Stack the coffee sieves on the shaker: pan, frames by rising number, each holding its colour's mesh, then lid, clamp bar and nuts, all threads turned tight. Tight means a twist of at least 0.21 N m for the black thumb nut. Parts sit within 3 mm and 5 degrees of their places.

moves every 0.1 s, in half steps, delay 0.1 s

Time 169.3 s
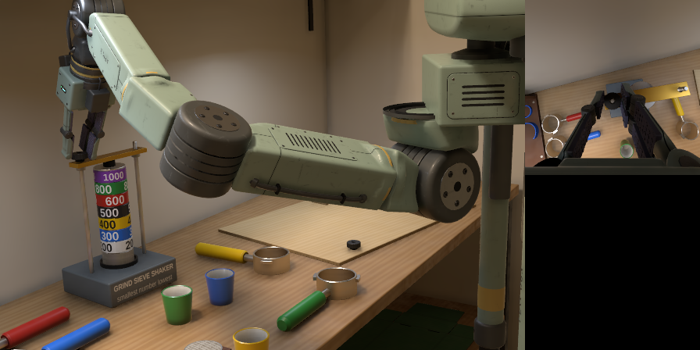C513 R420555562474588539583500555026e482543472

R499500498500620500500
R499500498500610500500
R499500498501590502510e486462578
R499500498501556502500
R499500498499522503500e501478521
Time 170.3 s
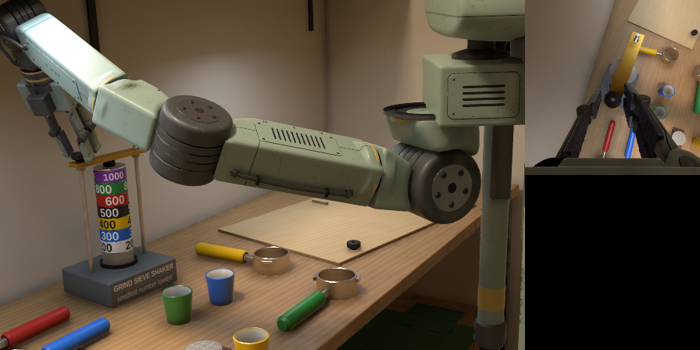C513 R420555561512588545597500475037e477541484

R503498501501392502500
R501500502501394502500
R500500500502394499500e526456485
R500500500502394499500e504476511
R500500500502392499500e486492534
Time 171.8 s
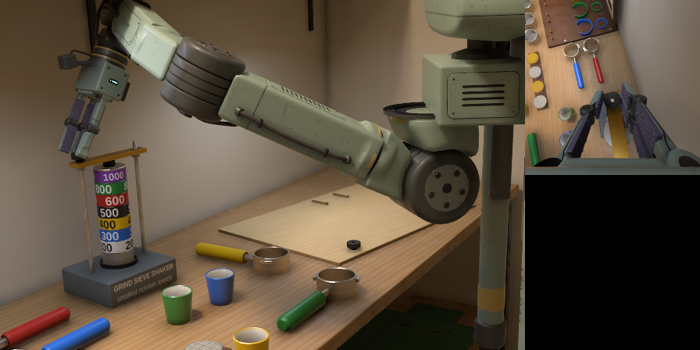C513 R420555562464588470436500577027e480523501

R502500499500528500500
R502500499500560500500e505512439
R501500497500590500500
R501500497500608500500
R501500497500596500500
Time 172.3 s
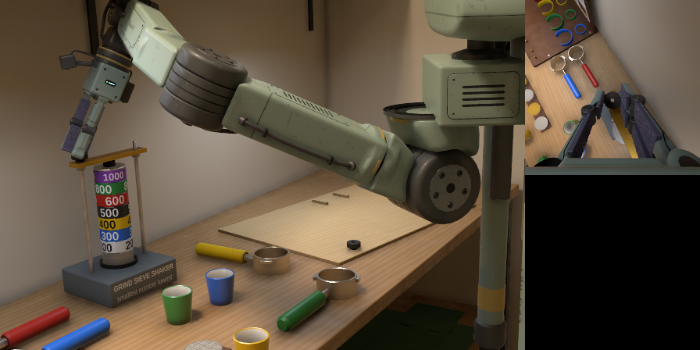C513 R420555561455588486471500596026e482525490

R501500497500582500500
R501500497500566500500
R501500497498556501500
R501500497498550501500
R501500497500550500500
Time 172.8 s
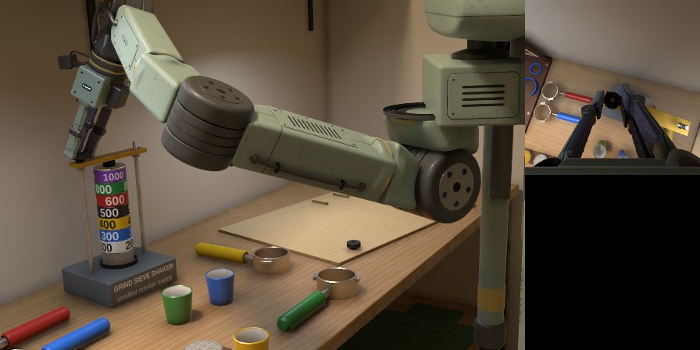C513 R420555561457588519539500592026e483535474

R501500497500552500500e493536488
R501500497498552501500
R501500497498552501500
R501500497500550500500
R499500498498550501500
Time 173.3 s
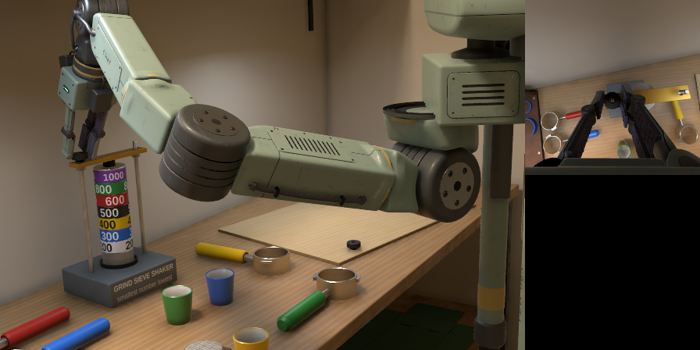C513 R420555561469588536576500565026e482543471

R501500497498550501500
R501500497500550500500
R499500498500550500500
R499500498498550501500
R499500498498550501500
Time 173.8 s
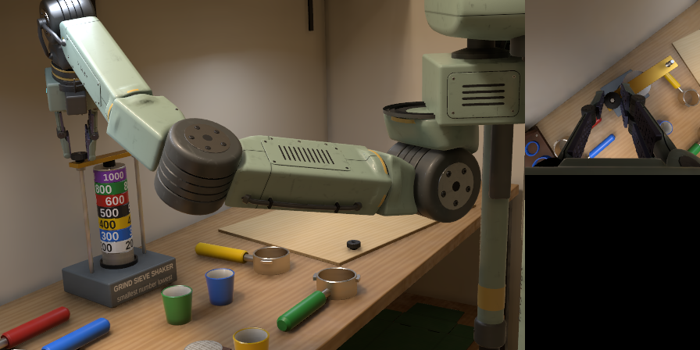C513 R420555561488588546597500525026e479547475

R499500498500552500500
R500500500500486500500
hold
hold
hold
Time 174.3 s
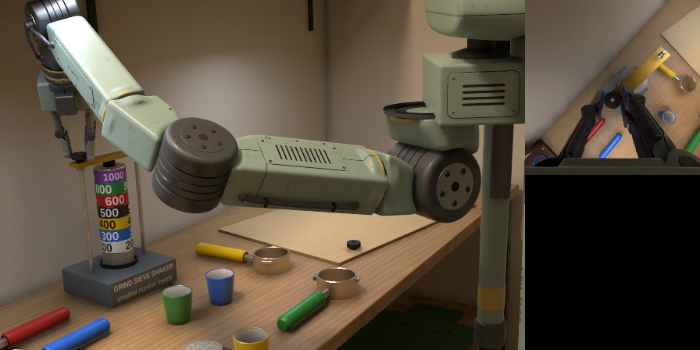C513 R420555561493588547599501513026e478547477

hold
R500500500499514498500
R500500500499530498500
R500500500500538500500
R500500500500536500500
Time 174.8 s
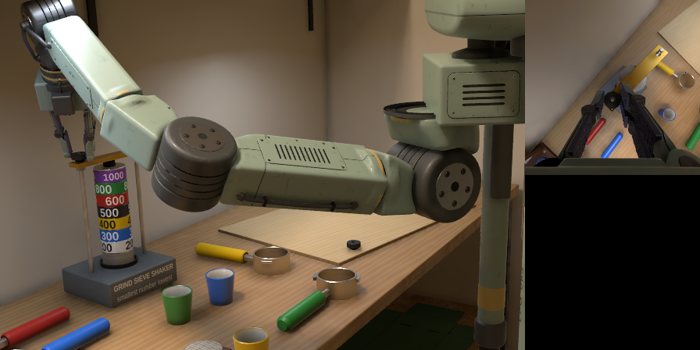C513 R420555561498588547600500504026e477547479

R500500500500522500500
R501500502500510500500
hold
hold
R500500500500504500512
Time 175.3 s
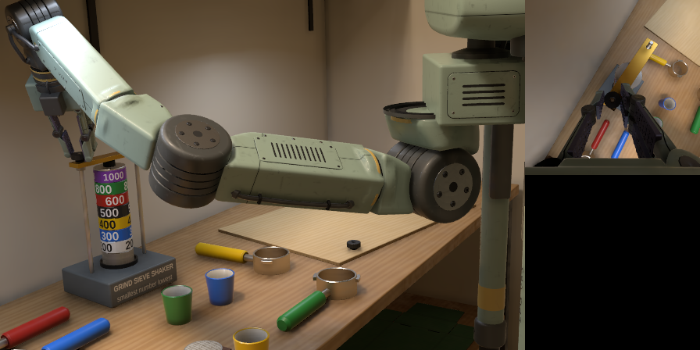C513 R420555561506588547599499489026e476547482

hold
R500500500500502500500
hold
hold
hold
